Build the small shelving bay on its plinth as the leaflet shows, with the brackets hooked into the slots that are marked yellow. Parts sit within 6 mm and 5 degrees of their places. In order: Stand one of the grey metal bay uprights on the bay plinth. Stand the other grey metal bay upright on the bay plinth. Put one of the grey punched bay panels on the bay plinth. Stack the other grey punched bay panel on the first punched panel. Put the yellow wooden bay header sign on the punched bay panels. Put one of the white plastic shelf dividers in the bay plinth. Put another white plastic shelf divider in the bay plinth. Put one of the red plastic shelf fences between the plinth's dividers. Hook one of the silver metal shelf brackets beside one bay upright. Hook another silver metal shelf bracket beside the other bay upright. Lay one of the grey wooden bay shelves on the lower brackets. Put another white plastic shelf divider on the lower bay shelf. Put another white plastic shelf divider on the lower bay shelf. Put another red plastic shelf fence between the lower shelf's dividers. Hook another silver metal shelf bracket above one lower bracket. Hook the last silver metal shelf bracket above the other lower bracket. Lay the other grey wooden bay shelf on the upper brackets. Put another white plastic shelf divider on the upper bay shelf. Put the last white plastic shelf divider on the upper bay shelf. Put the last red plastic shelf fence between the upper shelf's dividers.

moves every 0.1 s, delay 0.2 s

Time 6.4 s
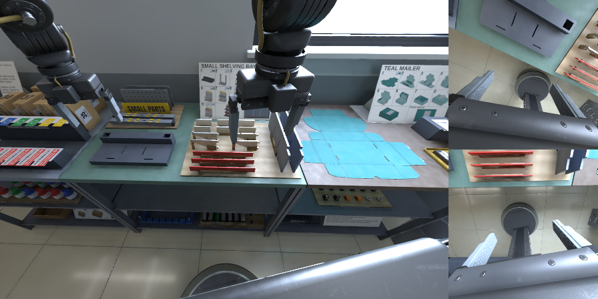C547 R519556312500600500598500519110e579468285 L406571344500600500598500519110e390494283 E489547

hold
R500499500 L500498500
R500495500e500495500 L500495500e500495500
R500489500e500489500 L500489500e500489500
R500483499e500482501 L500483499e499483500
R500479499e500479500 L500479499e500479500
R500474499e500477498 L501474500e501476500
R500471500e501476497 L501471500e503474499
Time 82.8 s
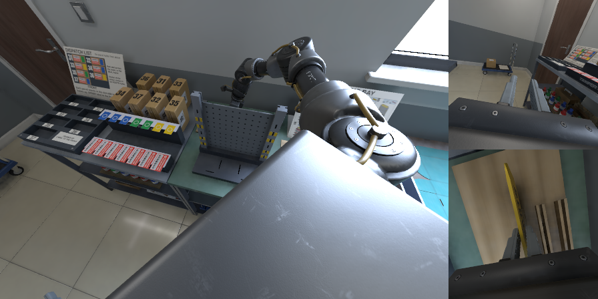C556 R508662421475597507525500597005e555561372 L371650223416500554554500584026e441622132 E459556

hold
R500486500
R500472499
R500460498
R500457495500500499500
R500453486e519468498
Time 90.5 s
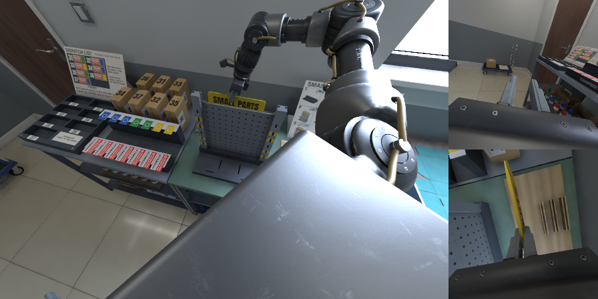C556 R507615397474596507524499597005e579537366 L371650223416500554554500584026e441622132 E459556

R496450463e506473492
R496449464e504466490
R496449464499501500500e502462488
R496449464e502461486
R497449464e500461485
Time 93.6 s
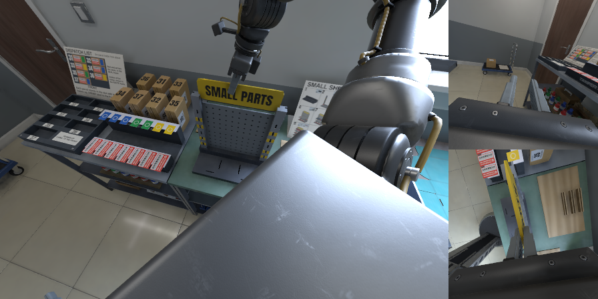C556 R505579358475597507525500597005e583511356 L371650224416500554554500584026e441622132 E459556

hold
hold
hold
hold
R500501501500500500522
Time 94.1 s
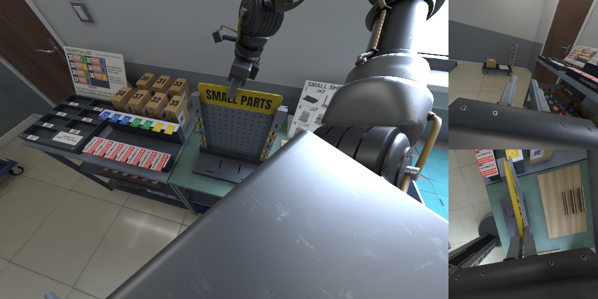C556 R505581358475597507525500597005e583511356 L371650224416500554554500584026e441622132 E459556

hold
hold
hold
hold
hold
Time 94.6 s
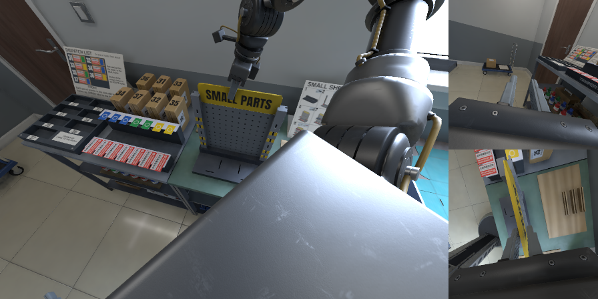C556 R505581358475597507525500597027e583511356 L371650224416500554554500584026e441622132 E459556

hold
hold
R500487500
R500475501
R498467506500501500500
R495471512499501499500
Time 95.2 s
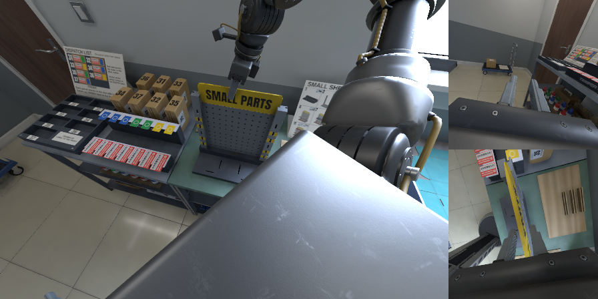C556 R505577358475597507525500597027e583509355 L371650223416500554554500584026e441622132 E459556

R484483524499501498500
R473496533e469487506
R468505533500500500500e468492508
R471506526501499502500e475497507
R483504514
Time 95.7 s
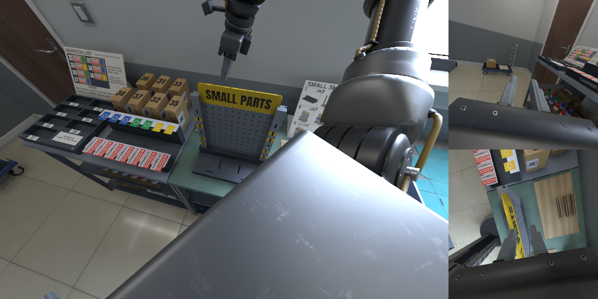C556 R495570371476597505526501596027e574503356 L371650223416500554554500584026e441622132 E459556

R494501505
R500500500
hold
hold
hold
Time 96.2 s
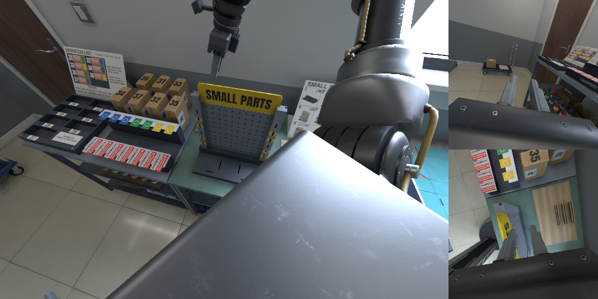C556 R492571373475597506526500597027e569503357 L371650224416500554554500584026e441622132 E459556

hold
R500500499
hold
hold
hold
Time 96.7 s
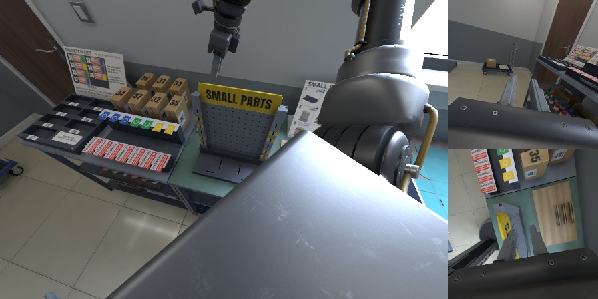C556 R492571373475597506526500597027e570503357 L371650224416500554554500584026e441622132 E459556

R499498500 L500498500
R500492500e499492500 L500492500e500492500
R500484500e500483500 L500484500e500483500
R500476500e500476500 L500476500e500476500
R500471500e500474499 L500471500e500474499
R500471500e500474499 L500472500e500475498
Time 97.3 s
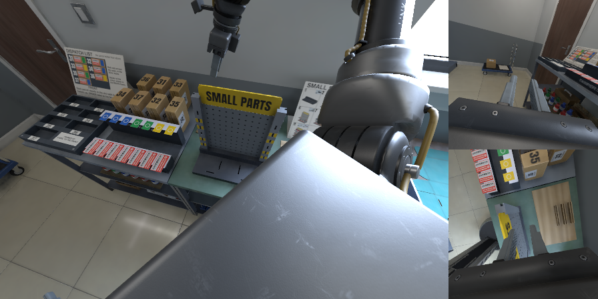C556 R491571373475597506526500597027e570502357 L371649224416500554554500584026e441621132 E459556

R500474500e500476499 L500475499e500476499
R500478500e500478500 L500478500e500478500
R500478500e500478500 L500478500e500478500
R500479500e500479500 L500479500e500478501
R500482500e500479501 L500482500e501479501
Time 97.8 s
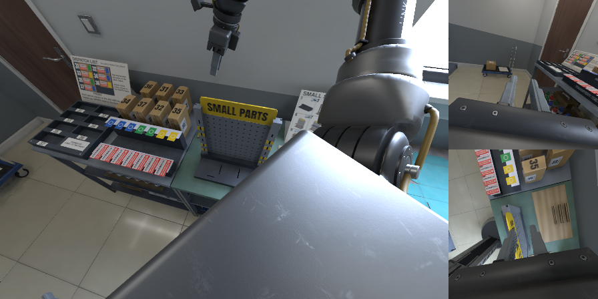C556 R491569373475597506526500597027e569503357 L371648224416500554554500584026e441622131 E459556

R500488500e500485502 L500488500e501483502
hold
hold
L500500500
R500499500
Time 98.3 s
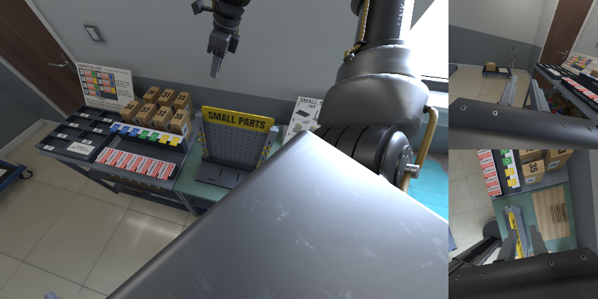C556 R491571373475597506526500597027e569504358 L371650224416500554554500584026e441622132 E459556

hold
hold
B500500493
B500500481
R501500500 B500500467
L501499501 B501500455
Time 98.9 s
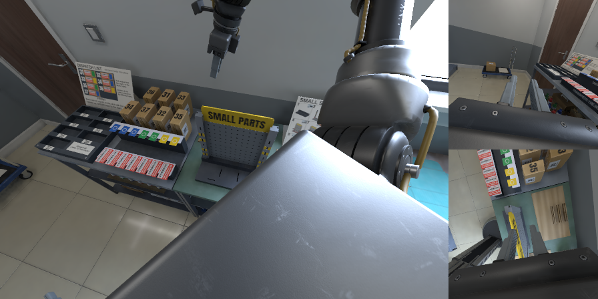C556 R491571373475597506526500597027e571503357 L371650223416500554554500584026e440622133 E459556

R503500501 L501499502 B501500444
B501500434
B500500428
R501499499 B500500424
B501500422
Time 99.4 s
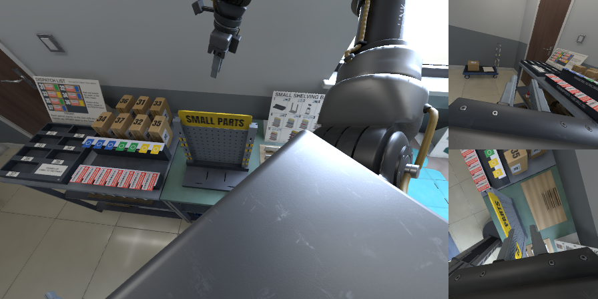C556 R492571373475597506526500597027e574504355 L371650224416500554554500584026e439622134 E459556

L501500500 B501500422
B501500426
B500500432
B500500441
B500500449
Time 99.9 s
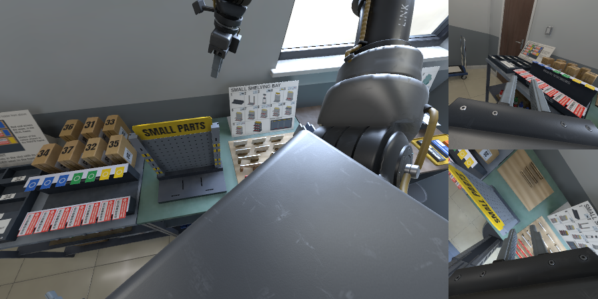C556 R492571373475597506526501597027e573504356 L371650224416500554554500584026e439622134 E459556

R499500499 L500500498 B501500461
B501500474
L499500499 B500500489
R497500500 L499500499 B493500505
L499500498 B479500525
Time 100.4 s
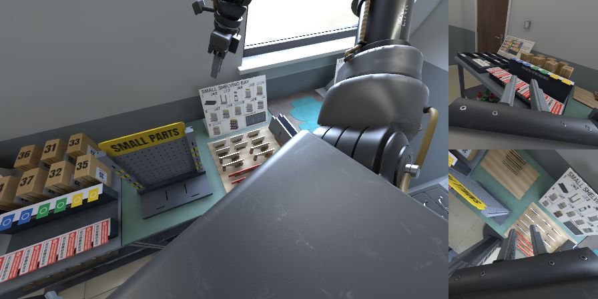C556 R492571373475597506526501597027e570504357 L371650224416500554554500584026e441622132 E459556

R500498496 B464499543
R503496493 L503498493 B454498556
R503495492 B451497559
B455498553
B466499540
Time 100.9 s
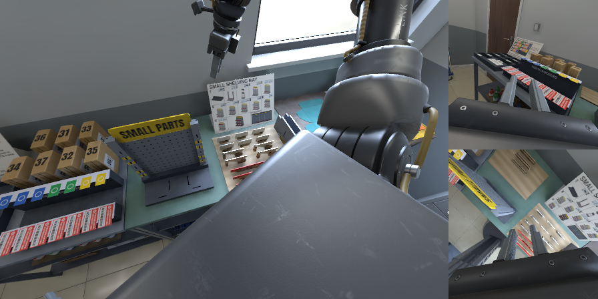C556 R491571373475597506526501597027e568503357 L371650223416500554554500584026e445622128 E459556

B482499520
R499504509 L498501507
L497502506
L498501503
hold
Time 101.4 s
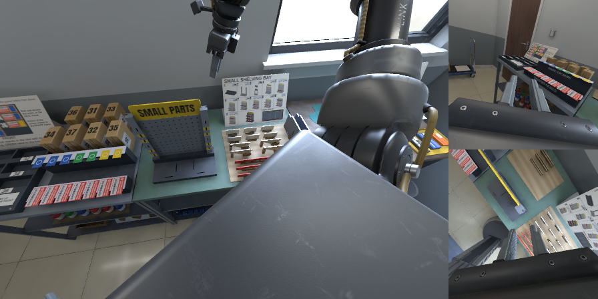C556 R491571373475597506526500597027e569504358 L371650223416500554554500584026e441622132 E459556

hold
hold
hold
hold
hold
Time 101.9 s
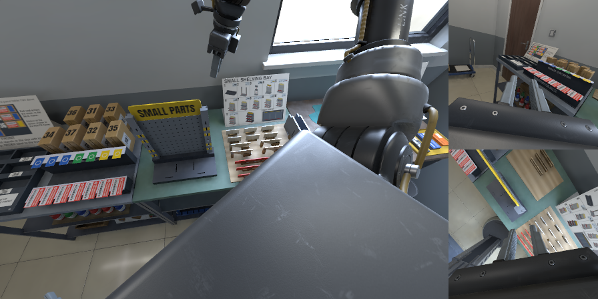C556 R491571373475597506526500597027e569504358 L371650224416500554554500584026e441622133 E459556

R500500499
hold
R504509501500499499500
R508523506500498497500
R513538511500496496500
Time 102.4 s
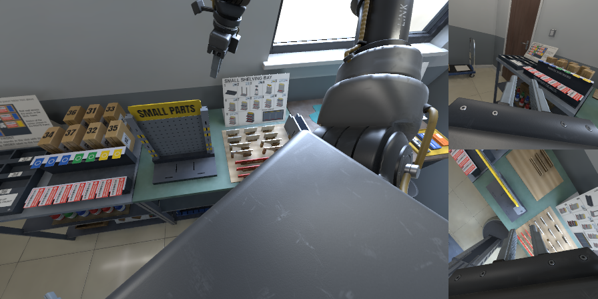C556 R491571373475597506526500597027e569504358 L371650224416500554554500584026e441622132 E459556

R517547514500495495500
R521552514500495494500e502522510
R522551513500495494500e500520509
R522551513500495493500
R522551514500495493500e499529511
